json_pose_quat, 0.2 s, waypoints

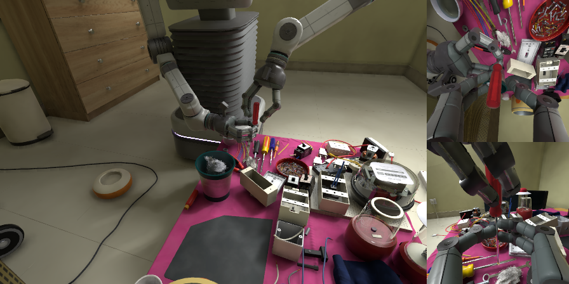R 472 276 394, 17 98 0, 98 -17 0, 0, tips 0 -10 129, 12 6 130, -12 6 130. L 478 268 458, 44 -24 -86, 37 93 -7, 33, tips 0 27 146, 12 -23 147, -12 -23 147. Camera 1080 348 750, -79 -29 -55, -32 95 -4
{"right": {"position": [0.472, 0.276, 0.394], "rotation": [0.455, -0.543, -0.455, -0.541], "gripper": 0.000, "thumb": [0.000, -0.010, 0.129], "index": [0.012, 0.006, 0.130], "middle": [-0.012, 0.006, 0.130]}, "left": {"position": [0.478, 0.268, 0.458], "rotation": [0.248, 0.173, 0.950, -0.080], "gripper": 0.033, "thumb": [0.000, 0.027, 0.146], "index": [0.012, -0.023, 0.147], "middle": [-0.012, -0.023, 0.147]}}

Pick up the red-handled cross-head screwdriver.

{"right": {"thumb": [0.000, -0.003, 0.125], "index": [0.012, 0.000, 0.126], "middle": [-0.012, 0.001, 0.127]}, "left": {"position": [0.475, 0.268, 0.458], "rotation": [0.170, 0.176, 0.967, -0.072], "gripper": 0.024, "thumb": [0.000, 0.023, 0.145], "index": [0.012, -0.018, 0.145], "middle": [-0.012, -0.019, 0.145]}}
